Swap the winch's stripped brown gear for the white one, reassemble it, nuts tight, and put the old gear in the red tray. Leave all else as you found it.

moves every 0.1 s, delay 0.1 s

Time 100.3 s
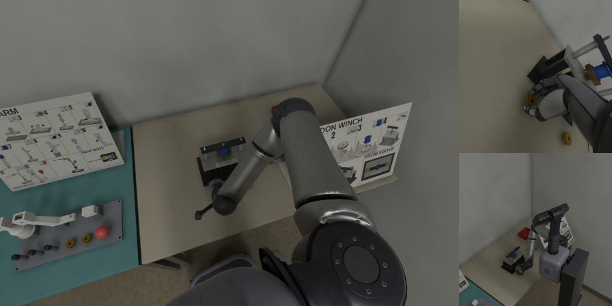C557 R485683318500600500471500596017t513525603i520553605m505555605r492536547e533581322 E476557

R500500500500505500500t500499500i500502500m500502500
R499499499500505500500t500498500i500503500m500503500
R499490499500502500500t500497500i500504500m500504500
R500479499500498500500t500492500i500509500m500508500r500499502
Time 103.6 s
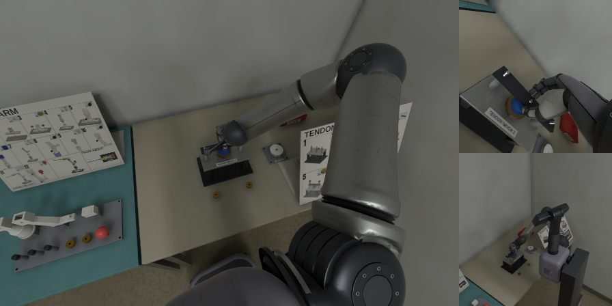C557 R493647352499600500470500595025t512521605i520558605m505559605r492534555e552550316 E476557

Rt500503500i500496500m501495500
Rt500502499i501500500m501500500
Rt501506498i500498499m500498499
Rt501511497i499497499m499497498r500500498
Rt501513497i499495499m499495498
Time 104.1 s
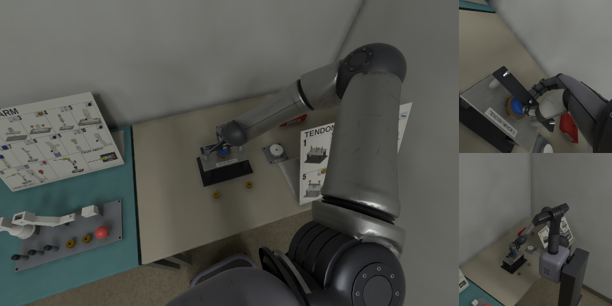C557 R493647352500600500470500595021t512522605i520556605m506556605r492534555e552550316 E476557

Rt501512497r500500497
R499497499m500495498
R499493500r500500498
R499487500r500500498
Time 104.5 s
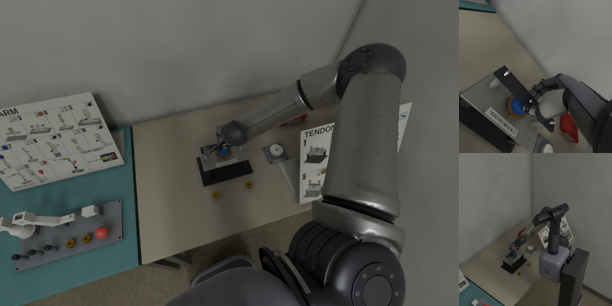C557 R493647352499600500470500595020t513524604i520556605m505556605r492534552e552550316 E476557

R499483499
R499480499r500500498
R500482499
R500485499i499495498r500500498
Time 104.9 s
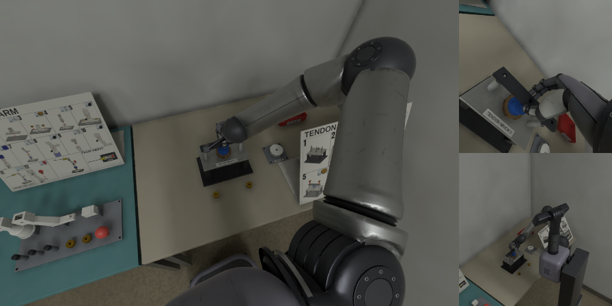C557 R493643352499600500470500595020t513524604i520556605m505556605r492534550e553547314 E476557

hold
hold
Rr500501499
hold
